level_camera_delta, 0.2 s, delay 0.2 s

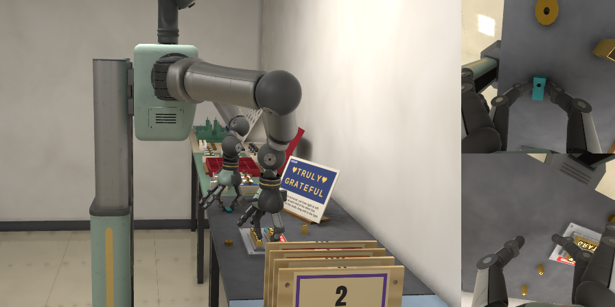R 112 519 1470, -2 100 4, -53 -5 84, 45, tips 0 -32 145, 23 102 129, 0 31 147, -23 101 130. L 2 593 2015, -4 100 -1, 95 5 32, 16, tips 0 19 144, 23 -100 131, 0 -15 146, -23 -98 133. Base. Camera 611, 0 19 98, 100 -2 0

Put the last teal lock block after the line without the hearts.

R500500500500500500501t500500500i500500500m500501500r500502499 L508477469500503502484t500489496i500510508m500517493r500509506 B500500500
